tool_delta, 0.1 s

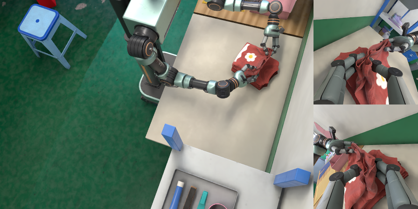R 279 1552 652, 77 34 54, 31 55 -78, 2, tips 0 -10 144, 12 8 145, -12 10 146. L 359 1552 749, -17 43 -89, -88 -47 -6, 3, tips 0 10 144, 12 -9 145, -12 -10 146. Base. Camera 1695, -15 94 30, 99 16 0

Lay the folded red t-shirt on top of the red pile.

R498510504495498508498t500521489i500483492m500483492 L498491507506497493497t500479488i500516492m500518492 B500500500
